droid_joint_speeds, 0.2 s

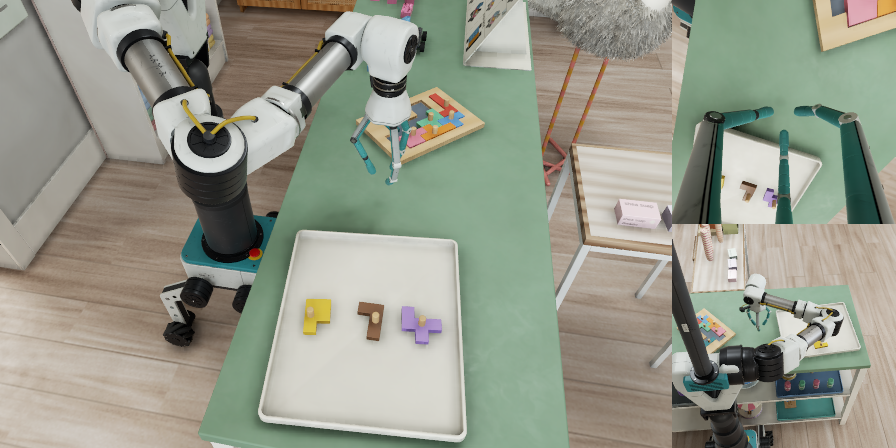R joints 64 49 -73 122 73 -96 74, 493 -175 918, 0 1 -100, 100 -8 0, 37, tips 0 -25 199, 21 12 199, -22 13 199. Torso joints 411. Base. Camera 572 -978 1660, -15 65 -75, 98 19 -3

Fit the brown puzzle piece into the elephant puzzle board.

[-0.10, 0.51, 0.16, -0.13, 0.09, 0.16, -0.25, 0.79, 0.000, 0.000, 0.000, 0.000, 0.000, 0.000, 0.000, 0.000, 0.000, 0.000, 0.000, 0.000, 0.00]
